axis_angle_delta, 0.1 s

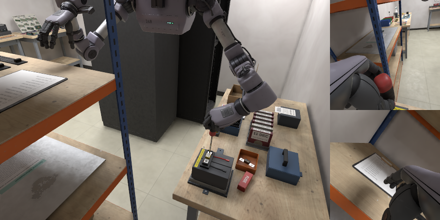R 536 -223 543, 26 -1 -97, 96 5 26, 96, tips 15 -12 123, 26 105 124, 5 106 125, -16 106 122, -40 102 103. L 441 393 272, -36 -22 -91, -52 85 0, 24, tips 15 -27 124, 22 -66 125, 5 -66 125, -12 -43 56, -28 -41 51. Base. Camera 1144 476 755, -79 -33 -52, -39 92 0

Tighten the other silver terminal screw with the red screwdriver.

right position: 0.0 0.0 0.0
left position: -0.1 0.0 0.7; rotation: 0.00 0.00 1.00 14.0; gripper: 0.9; thumb: 0.3 -3.6 -1.5; index: -0.1 1.9 -0.7; middle: 0.0 1.7 -0.8; ring: 0.0 0.0 0.0; little: 0.0 0.0 0.0
base: 0.0 0.0 0.0
